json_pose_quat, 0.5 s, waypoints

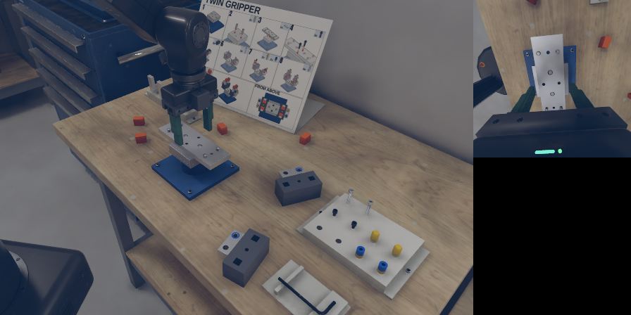R 487 -229 914, 0 1 -100, 79 -61 0, 70. Base. Camera -166 -437 1386, 77 13 -63, 16 -99 -1
{"arm": {"position": [0.487, -0.229, 0.914], "rotation": [0.003, -0.898, -0.441, -0.001], "gripper": 0.070}, "base": [0.000, 0.000, 0.000]}

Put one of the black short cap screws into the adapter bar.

{"arm": {"position": [0.429, -0.388, 0.914], "gripper": 0.026}}
